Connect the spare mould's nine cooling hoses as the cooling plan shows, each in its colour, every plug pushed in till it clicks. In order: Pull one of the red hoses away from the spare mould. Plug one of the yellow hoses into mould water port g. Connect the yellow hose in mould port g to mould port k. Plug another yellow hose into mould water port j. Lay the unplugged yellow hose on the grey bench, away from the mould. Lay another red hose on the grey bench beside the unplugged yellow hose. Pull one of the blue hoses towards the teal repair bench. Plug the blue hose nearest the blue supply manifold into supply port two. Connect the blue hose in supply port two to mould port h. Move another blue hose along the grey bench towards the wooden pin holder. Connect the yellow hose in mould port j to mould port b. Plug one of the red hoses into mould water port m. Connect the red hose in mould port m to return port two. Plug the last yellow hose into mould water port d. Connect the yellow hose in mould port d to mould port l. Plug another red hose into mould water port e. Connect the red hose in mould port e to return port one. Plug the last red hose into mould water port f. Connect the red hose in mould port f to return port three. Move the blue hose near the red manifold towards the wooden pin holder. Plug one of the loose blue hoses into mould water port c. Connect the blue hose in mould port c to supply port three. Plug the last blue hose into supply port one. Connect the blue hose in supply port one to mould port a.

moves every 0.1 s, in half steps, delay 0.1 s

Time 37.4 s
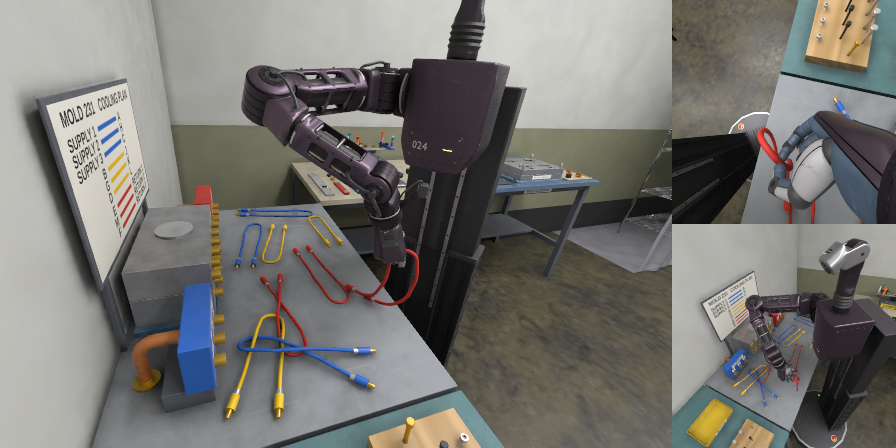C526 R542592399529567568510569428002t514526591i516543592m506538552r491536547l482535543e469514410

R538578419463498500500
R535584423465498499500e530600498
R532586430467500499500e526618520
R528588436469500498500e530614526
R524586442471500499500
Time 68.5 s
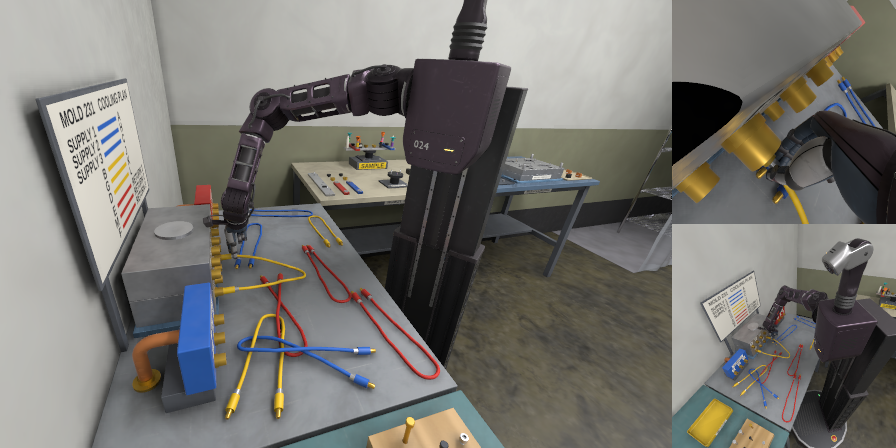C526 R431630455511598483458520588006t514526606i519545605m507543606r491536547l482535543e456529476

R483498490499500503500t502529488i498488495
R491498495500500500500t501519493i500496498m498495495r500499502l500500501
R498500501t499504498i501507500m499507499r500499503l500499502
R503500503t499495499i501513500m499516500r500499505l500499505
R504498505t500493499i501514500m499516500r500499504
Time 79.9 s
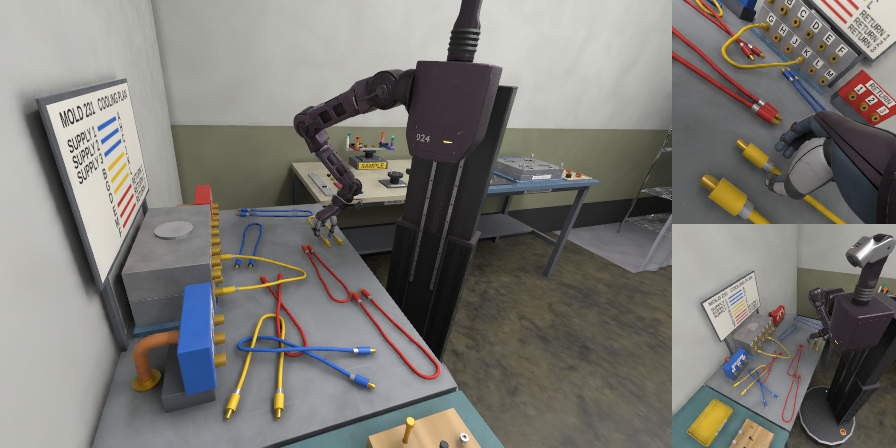C526 R498637503496599490409493460027t512520604i520559605m505559605r491533556l482533550e481542524

R501514497
hold
R501500497
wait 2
R499502498
Rt500504500i500496500m500496500
R501502497
Ri500496500m500496500
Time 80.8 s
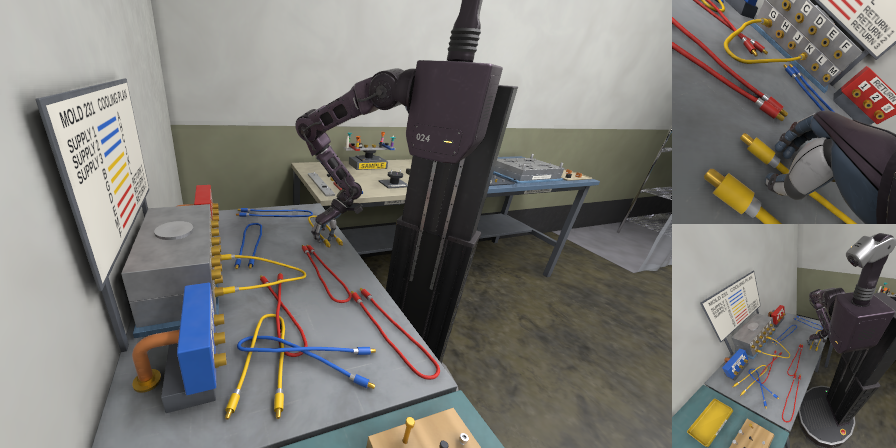C526 R498640503497599491409493460026t513520604i520558605m505558605r491533556l482533550e483544524

Rt500504500i500496500m500496500
Ri500496500m500496500
Rt500504500i500496500m500496500
Rt500504500i500495500m500496500
Rt500504500i500495500m500496500
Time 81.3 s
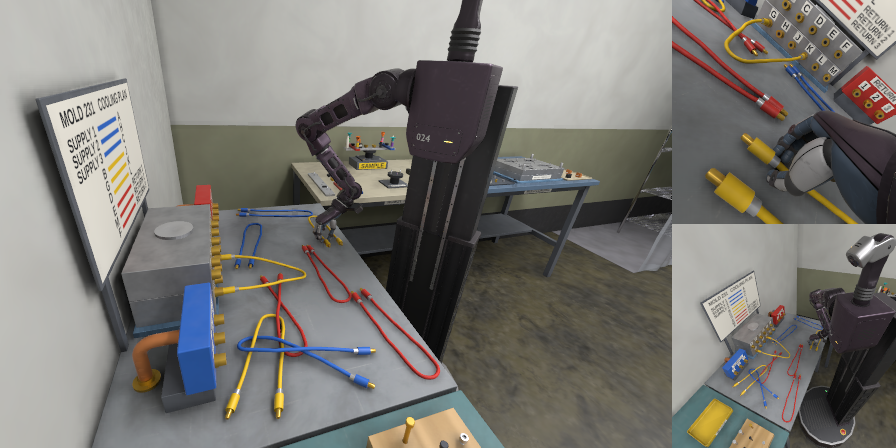C526 R499640504497600491409493460016t513524604i520552605m505551605r491533556l482533550e483544524

Rt500504500i500495500m500496500
Rt500499500i500495500m500496500
Ri500500499m500496500
Ri500501499m500496500
Rm500495500
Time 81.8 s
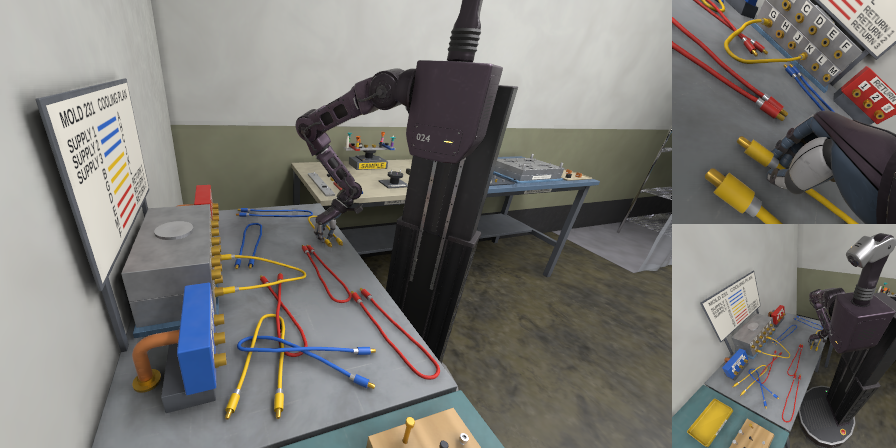C526 R498640503497599491409493460010t513524605i520547606m505546605r491533556l482533550e483544524

Rt500501500m500495500
Rm500495500
Rt500505499i499499500m500498499
Rt501515496i499495498m499494496r500501498l501500498
Rt502523492i498490497m499490494r500500497
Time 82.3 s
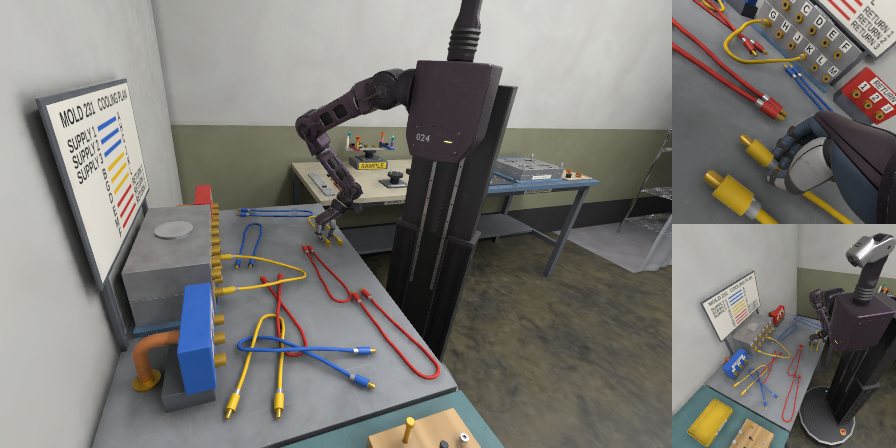C526 R498640503497599491409493460010t513523605i520548605m505542606r491533556l482533550e483544524

Rt502525490i498490496m499488493
Rr500500498l501500498e506498508
R500496500r500500498
R500480500501500497500t503524491r500500498l501500498
R498462496502502495500t503521492i499493497m501489494r500500498l500500498e488462514
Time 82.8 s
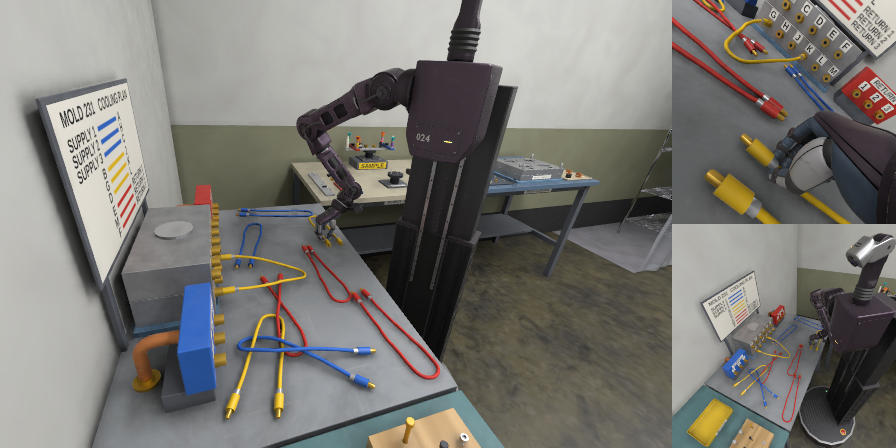C526 R498640504497600491409493459006t512526604i519545604m503542605r491534552l483533547e484544525

R493444488503506492500t502514496i500496499m501492497r500500498e482444514
R483434475505512491500t502513496i500497499m501493497r500500498l500500498
R465450452507526491500t502514496r500501498
R447472429508540492500t502517495i499495498m500491495r500501498l500501498
R438486418508548492500t502519494i499493498m499490495
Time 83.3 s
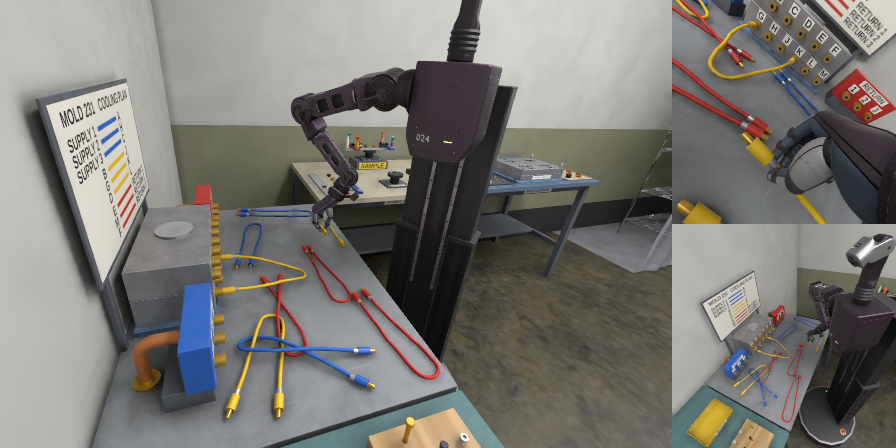C526 R494627499503600495405501470006t512525604i520545604m505542606r492534549l482533545e478531526

R434492415508550492500t502522493m499489494r500501499
R435496417505552491500t503524491i498491497m499487493r500501499l500501499
R435496417505554491500t504526490i498491496m502487493
R434496419503554492500t504527489m501486492r500501499
R432496420502556490500i497490496l500501500e485532448
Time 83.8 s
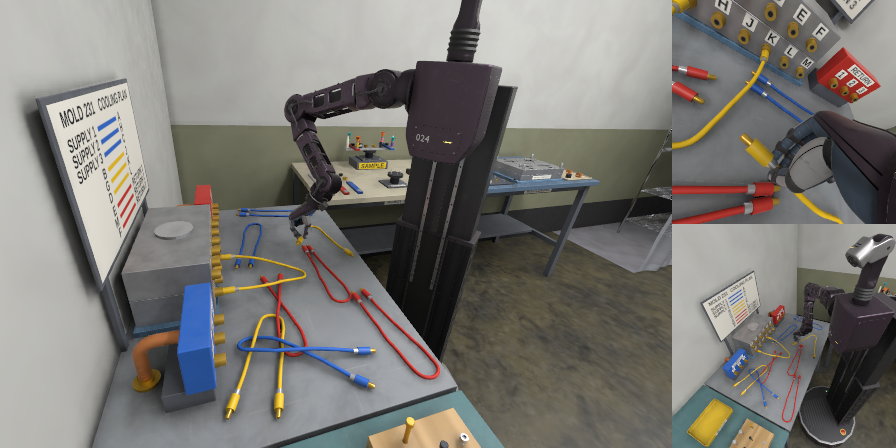C526 R477625477509600497402509516006t512526605i520544605m504542606r492535548l482534543e474534519

R437498427501556491500e474518433
R439498432499556492500m498485492e468502422
R439498437498558494500e471498425
R437496437496560495500i499489495e479502429
R436500440496558495500t503528489e487508432
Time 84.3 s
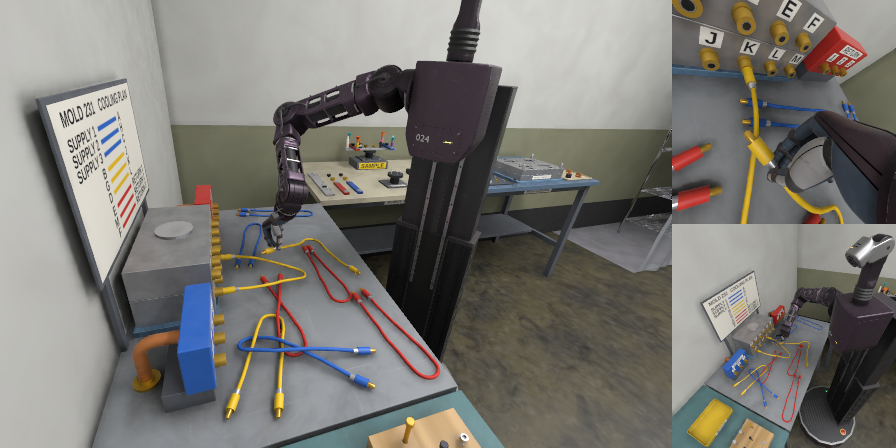C526 R460624458514599491424516562005t513525605i518544605m506542607r492536547l481535543e468538502

R440504445494554496500e493512436
R451512455495540498500m497485491e498514442
R462522470498522501500e501512450
R473524483t503529488e501508461
R485518489e500506474
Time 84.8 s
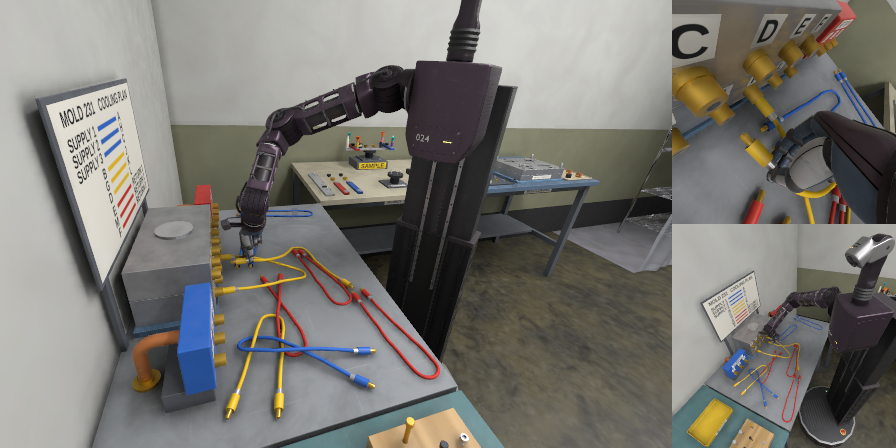C526 R445627445511598482456521587005t512525605i520543605m506542607r492536547l481535543e466541485

R491510495
R500504500500500500500t502524492i498492497m498487493
Rt501517495i498496498m498490495
R503498501i498496499
Rm499491495
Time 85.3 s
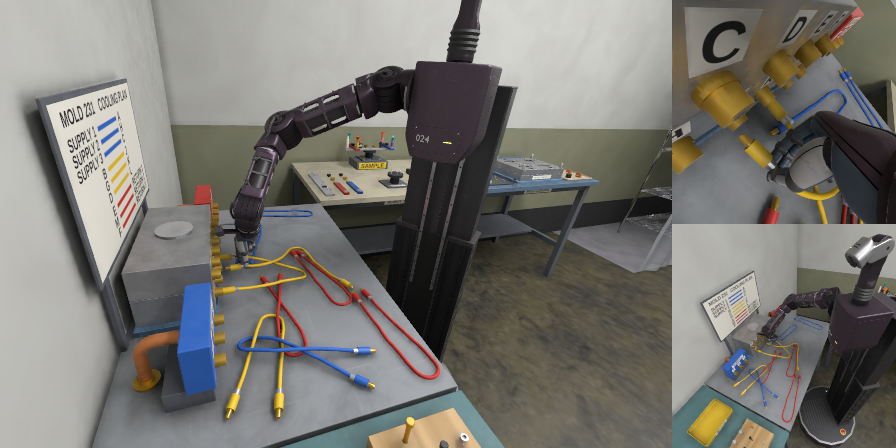C526 R442630444511598482456521587006t512525605i520543605m505542607r492536547l481535543e466542482

Rt502517495
hold
R503498501
hold
hold
R499498503
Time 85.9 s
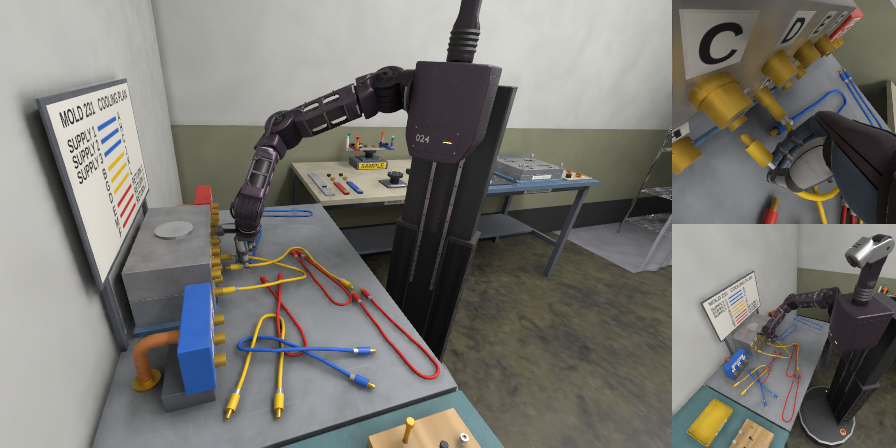C526 R442630444511598482456521587006t512524605i519544605m505541607r492536547l481535543e466542482

R496498506
R493498505
R492500501
R493500499
R494498496
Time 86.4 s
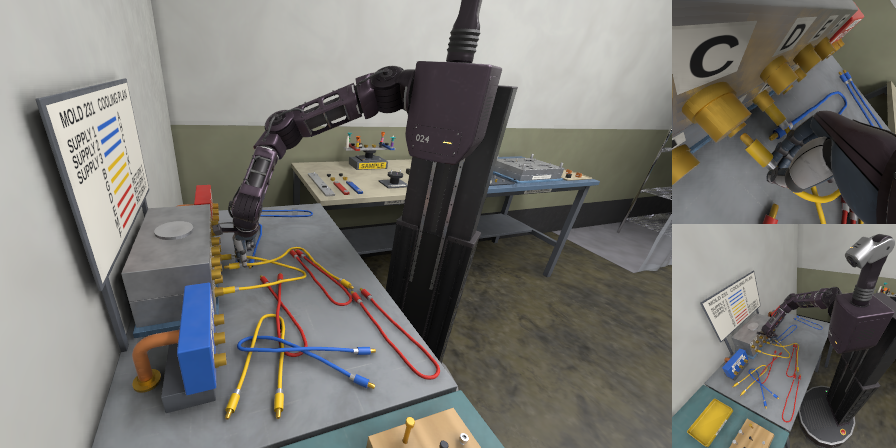C526 R440630445511598482456521587006t512524605i519544605m505541607r492536547l481535543e466542482

R494498496
R492498497
R495498498
Rt502518495i499494498m499490495
Rt502521493i499493497m499489494
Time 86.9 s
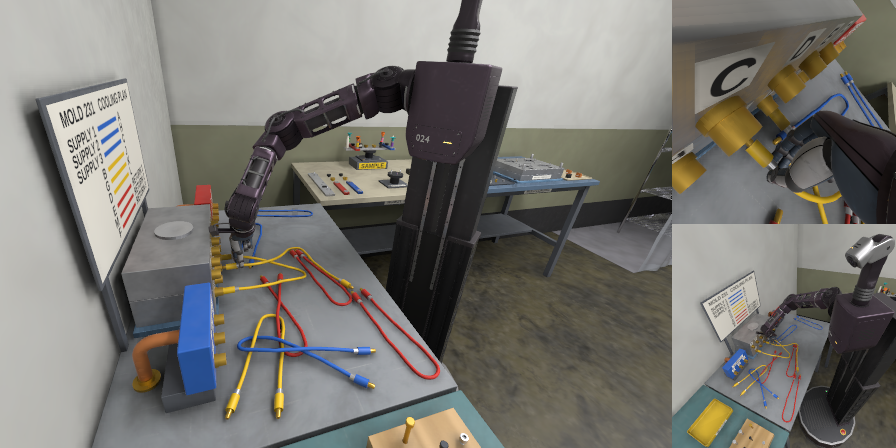C526 R439630444511598482456521587006t512524605i519544605m505541607r492536547l481535543e466542481

Rt502523492i499492496m499488493
R498498496t503527490i498491496m498487492
R492496492499504503500t503529489i497490496m498486492
R483496485497508503500t503530488i497490495m498485491
R478496483t503530488i498489495
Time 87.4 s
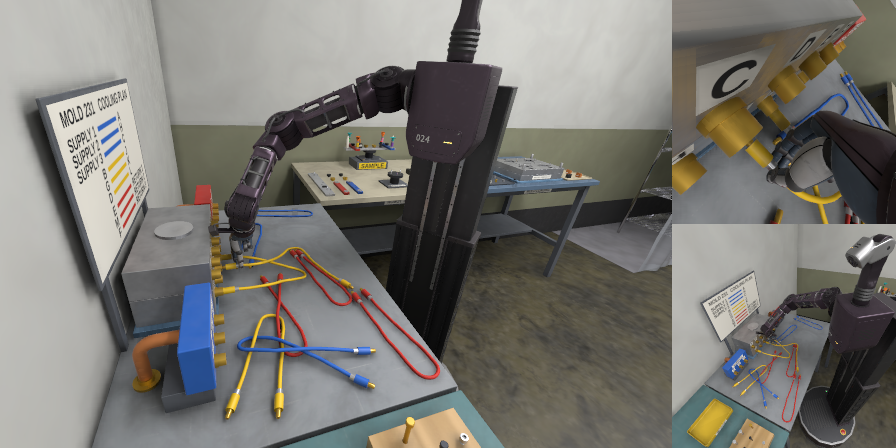C526 R438630444511598482456521588006t512524605i519543605m506541607r492536547l481535543e466543481

R477498486499502503500
R470498486
R472498484
R473496483
hold
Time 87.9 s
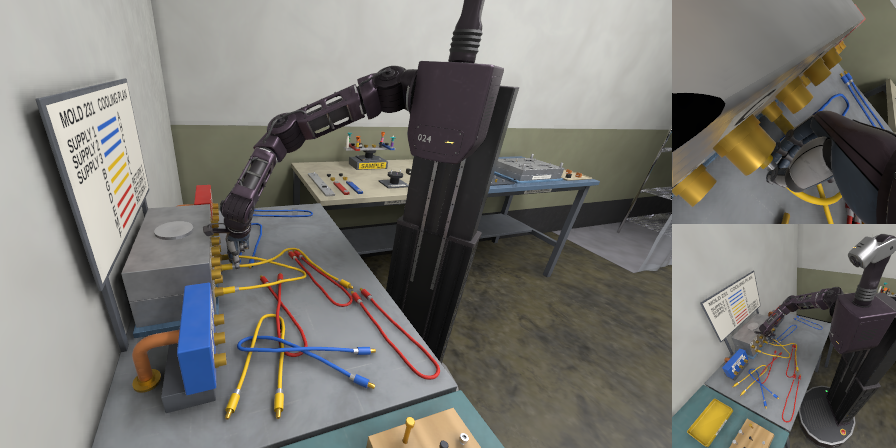C526 R436630443510598482458521589005t512524606i520542604m506540607r492536547l481535543e467544478

hold
R482498488499500503500i497491496
R491498493500500500500t503523492i498497498m499494494r500500501l500500501
R499498498t501508497i499507500m500507498r500499503l500499503
R507498501t500497499i500515501m500518499r500499505l501497505
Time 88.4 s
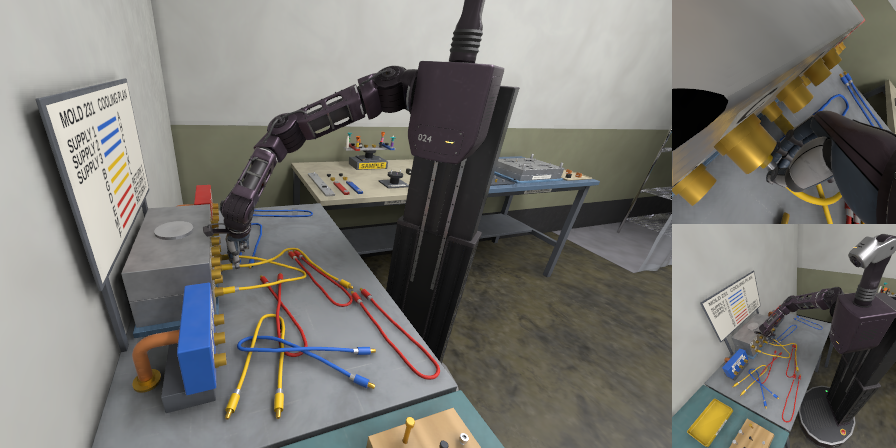C526 R436630443511598483458520589005t512524606i520542605m506541607r492536547l481535543e467544477

R506496504t501494499i501515500m499517499r500499504l501498506
R504494505i500514500
R503482503t501496500i500505500m499504500r500500502e493482503
R502470504t500499500l500500501e487470505
R500466506r500500502e487466510
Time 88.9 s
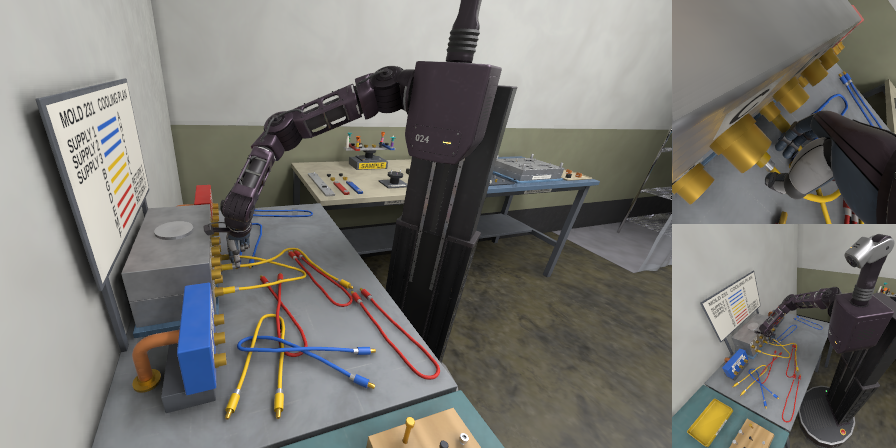C526 R436629444510598482458520589028t513520604i520560605m505559605r492534553l482533549e466541480

R499468507t500501500i500499500e489470509
R500480504e493480505
Rr500499501
hold
hold
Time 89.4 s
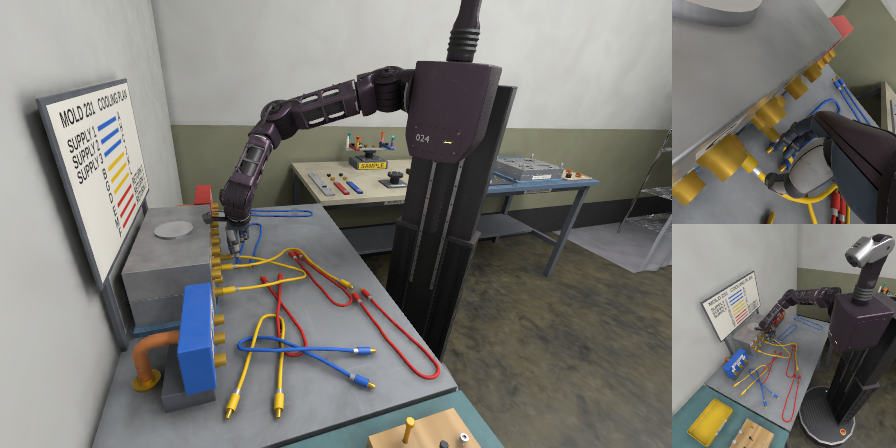C526 R436623445510598482458520589027t513520604i520559605m505559605r492534555l482533550e464535482

Rt500499500i500501500m500499500
Rt500493501i499509502m500492495
Rt499482502i496520502m499482481
Rt500474500i496526499m500481469
Rt500476497i495520496m501486465
Ri496511497m501494478
Ri497505498m500500489
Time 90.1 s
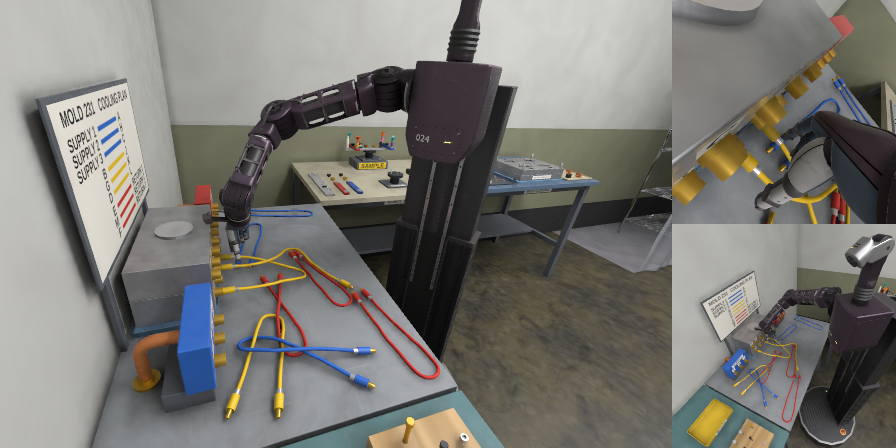C526 R436623445510598482458520589052t512496605i516584606m505538575r492534555l482533550e464535482

Rm500500496
Rm500500497
hold
Rm500500499
hold
R504498498500498500500t500506501i499494501
R517498493501482502500t501511499i500486495
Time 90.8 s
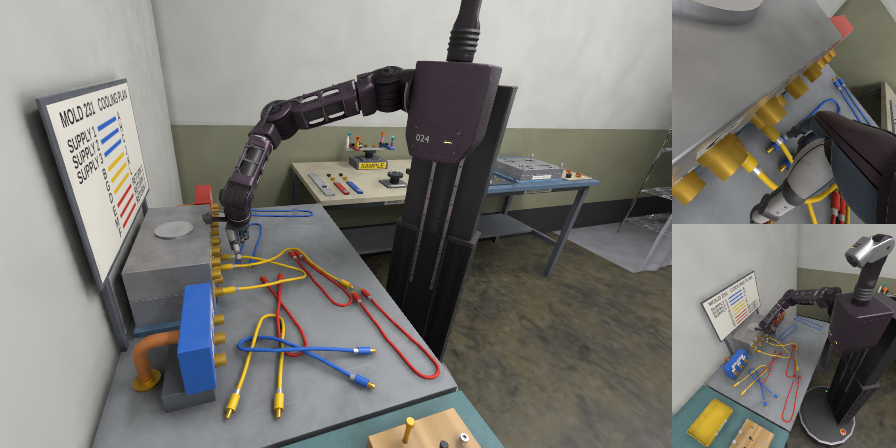C526 R436623445510598482458520589061t512489603i513589604m505536562r492534555l482533550e464535482

R531498487501464502500t500515493i500484490
R546498481503446503500t500515487i500487487
R555496475503432503500t500511488i501491491
R553498471501424502500t500511493i501490496
R550498468498422501500t501510497i501490499
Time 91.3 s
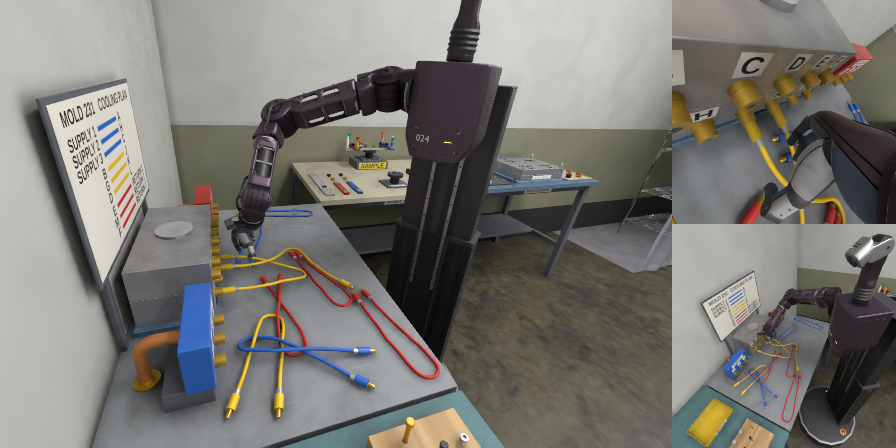C526 R445622441514598489428518567032t513509593i513568592m505536562r492534555l482533550e463535483

R547500467498422501500t501510500i500497500e498492505
R545500468498424501500t500504499i500498499m500500499e498492505
R545498468498424501500t500499500i501496500m500500501e498494505
R545500468498424501500t500501500i500498500m500500501e498494505
R542498465498424501500t500503499i501492498m500500499r500500499l500500499e498494501
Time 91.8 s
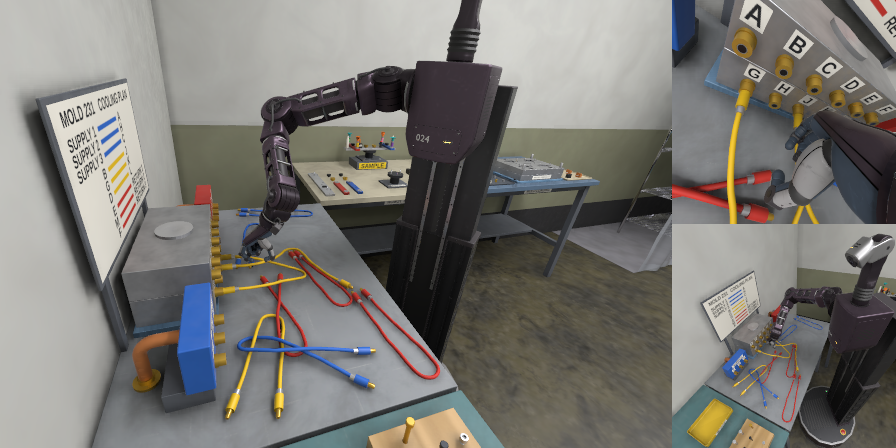C526 R457622433517598500402517503017t513519590i514560591m505536562r492534555l482533550e463533485

R537498465498424501500t501504500i500498500m500500499r500500501l501500500e498492501
R528500462496422502500t500501500i500498500r500500501e498492496
R517500458496422502500t501506498i501495498m500500499r500501499l500500499
R508498456494424502500t500501500i500498500m500500501r500501500l500500501
R502498452493424503500t501506498i501494498m500500499r500500498l500500499
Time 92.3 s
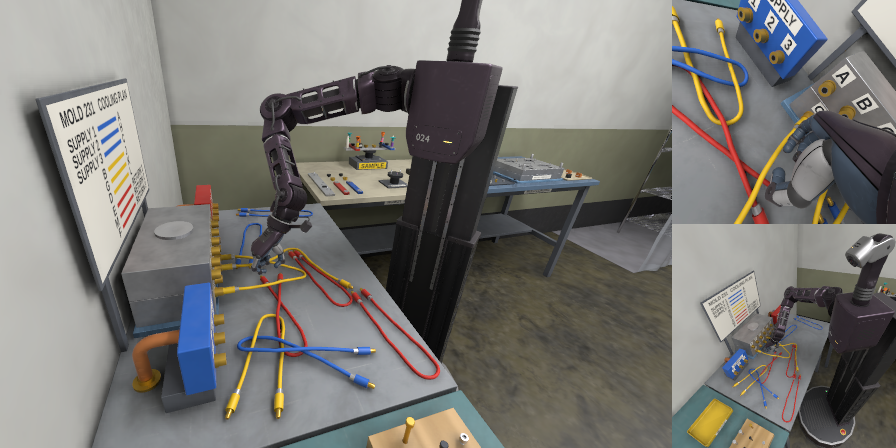C526 R465623423513599509423516438011t514522590i515555591m505536561r492534555l483533550e462531484

R498500453493424503500t500498501i499504502m500500501r500500501l500500501
R497500451492424501500e494474450
R497500451492424501500
R497502451491424499500
R493514451491424499500
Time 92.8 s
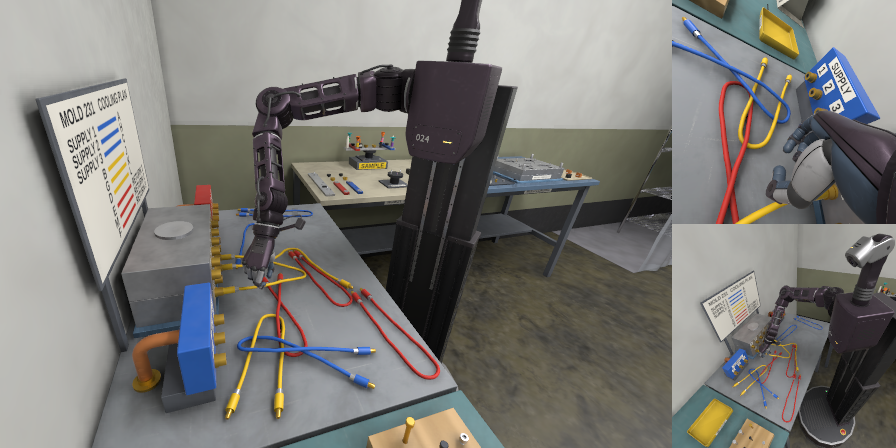C526 R464623411504600508482509402011t514523590i514556592m505536562r492534555l482533550e461526473

R488526451490430498500
R490532461490442498500e531550435
R496534476494460496500e528564469
R498522490497480497500
hold
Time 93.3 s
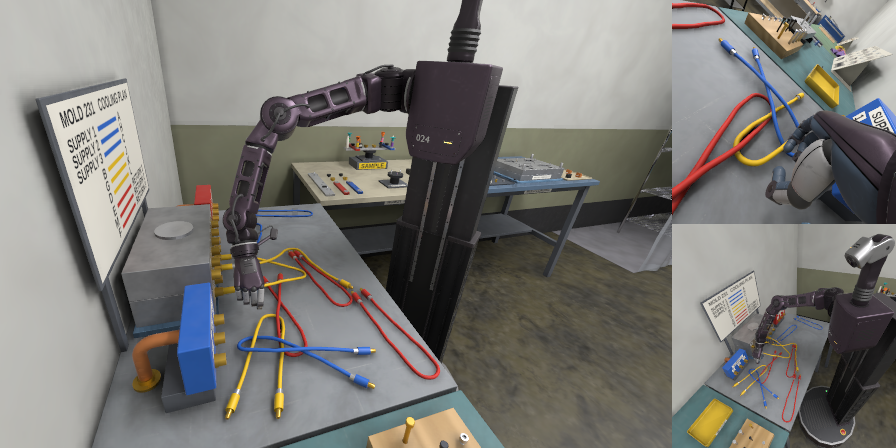C526 R461630400503600502539501408012t514523590i514556592m505536562r492534556l482533550e468532452

hold
hold
R510508502
R520518507e501518513
R531530511e503526523
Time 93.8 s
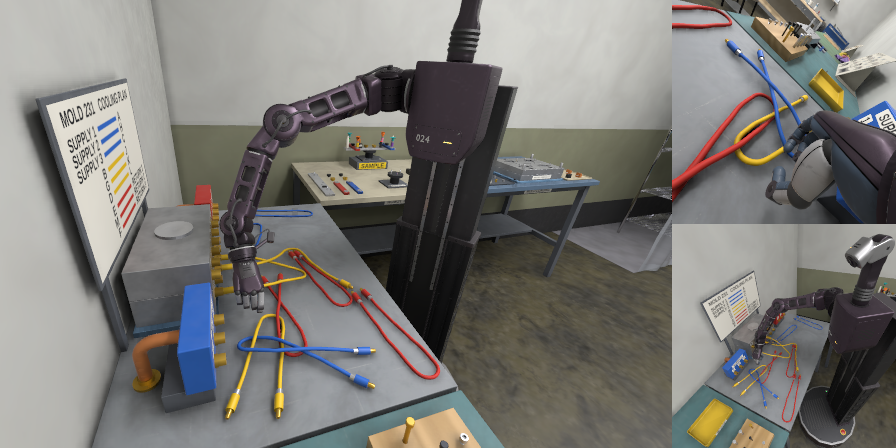C526 R461632399503600502541500409012t514523590i514556592m505536562r492534556l482533550e469535452

R534536514e505532522
R527536513e509534516
R518534506e514536507
R510528502500502500500
R504520500
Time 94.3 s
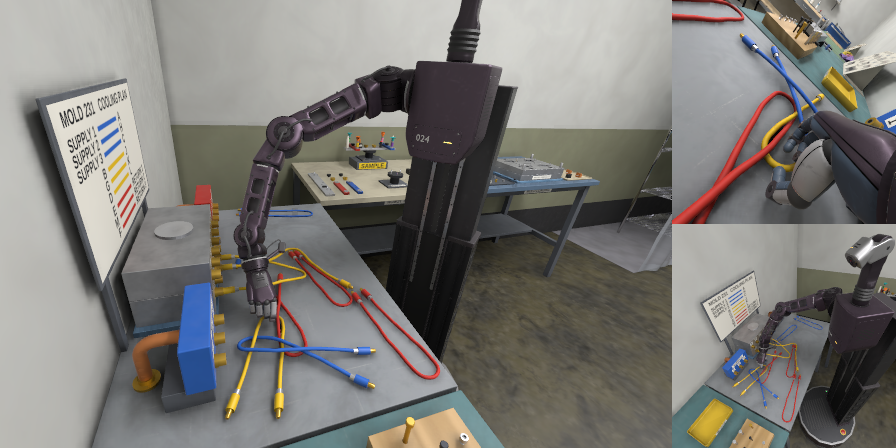C526 R467641402503600502541500409012t514523590i514556592m505536562r492534556l482533550e471543456

R502508499
R503502501
hold
hold
R502500499
R500500500t500505500i500495500
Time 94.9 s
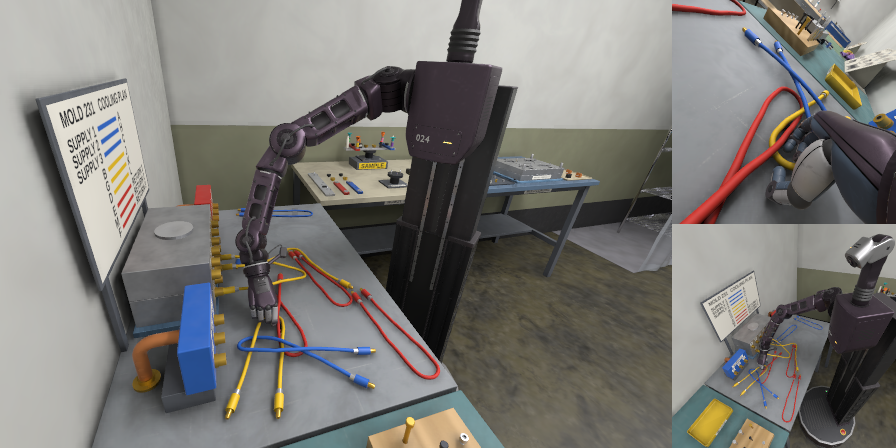C526 R468643402504600502540500408012t514523590i514556592m505536562r492534556l482533550e473546455

hold
hold
Ri500495500
Ri500495500
Rt500502500i500495500
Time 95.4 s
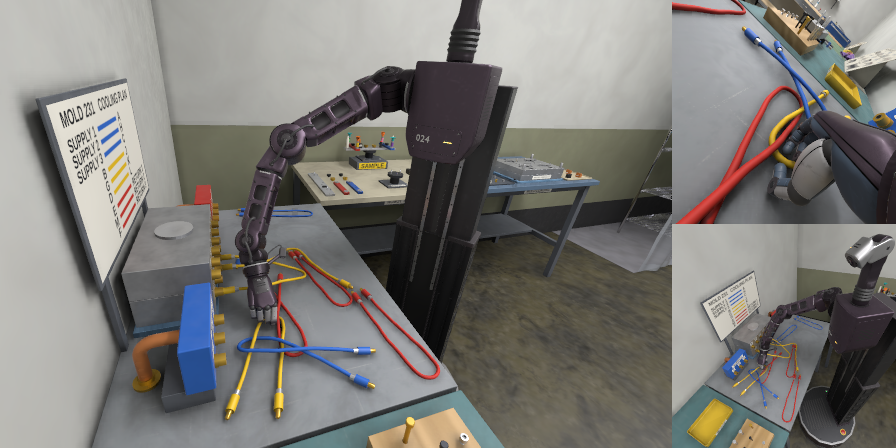C526 R467644402504600502540500408005t514527590i515551592m505536562r492534556l482533550e473546455

Rt500497500i500495500
Ri500495500
Ri501495500
Ri501495499
Ri501495498
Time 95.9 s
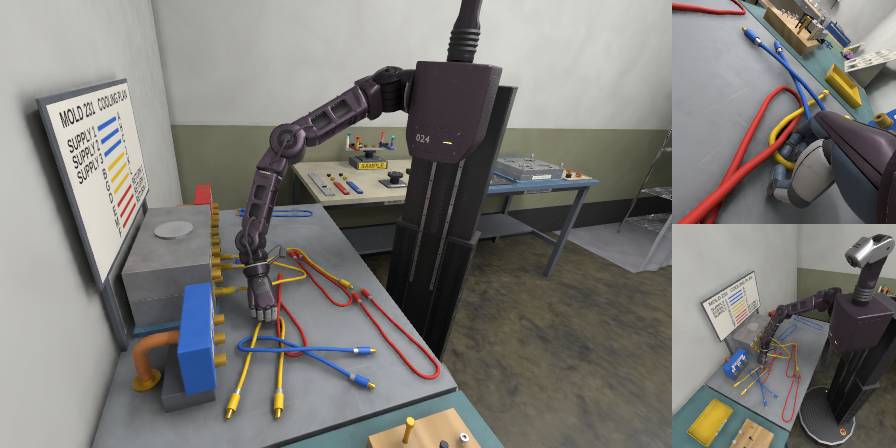C526 R468644402504600502540500408004t514524591i516544592m505536562r492534556l482533550e473546455

Rt500501500i500499499
Rt501505498i501496497r500500499l500500499
Rt501509497i502492495m500500498r500500497l500500498
R502496499t501511495i502490493m500500497l501500498
R502484499t501511495i502489493l501500498
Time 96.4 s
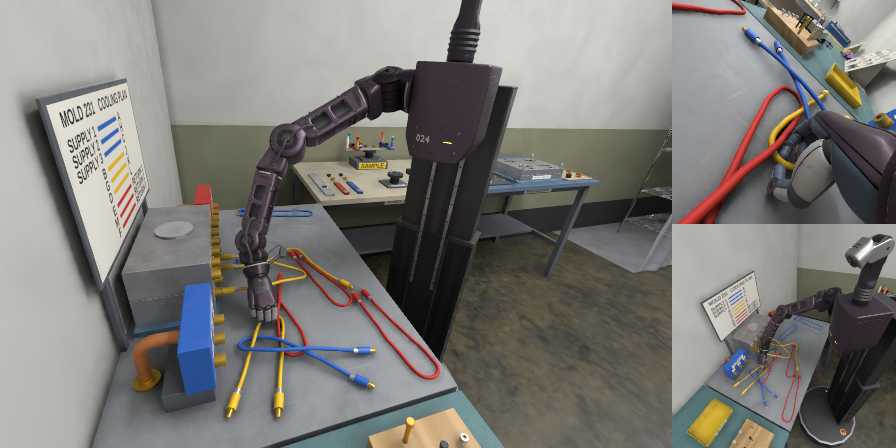C526 R468644402504600502540500408002t515526590i516543592m505536562r492534555l482533549e473546455

R502470499498502501500m500500497r500500498l501501498
R501452502498510501500r500500498
R499436503500518500500m500500497r500500498l500500498
R500428504500524500500i502488492r500500498l500500498
R502426504500526500500t501511495m500500497r500500498
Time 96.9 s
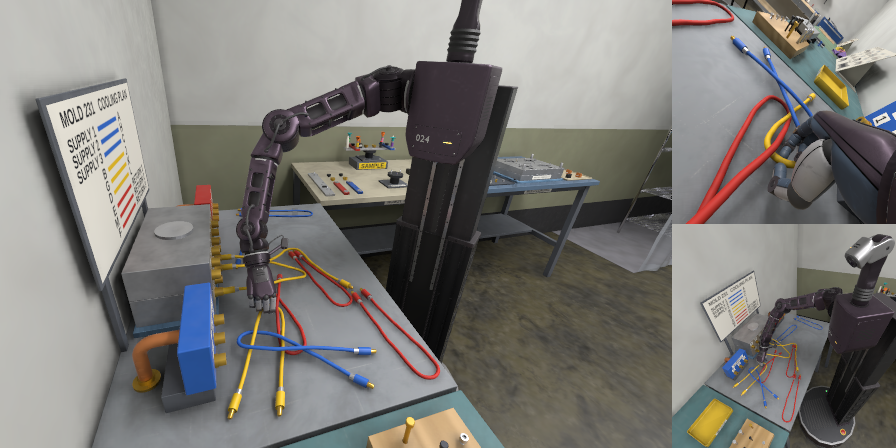C526 R467634402503600501534500406001t515526590i516543592m505536557r492534551l483534546e467537459

R501424502502528499500r499500498l500500498
R501426502502528499500m500500498r499500498
R502426499500530500500m500501498r500501498l500501499
R504426498500534500500l500501499
R505426496500536500500r500501499
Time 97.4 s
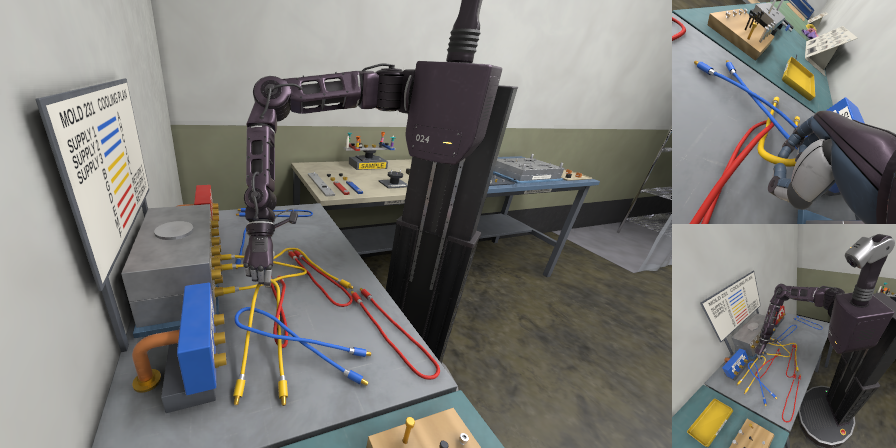C526 R467615402503600500508500400001t514526591i516543592m505537554r492534548l482534544e461519466

R507426495500538500500r500501499l500501499
R508426492500540500500e496464528
R510420492500544500500e497474534
R510414494500540500500e497482540
R511410489500534500500r499501500e499490533
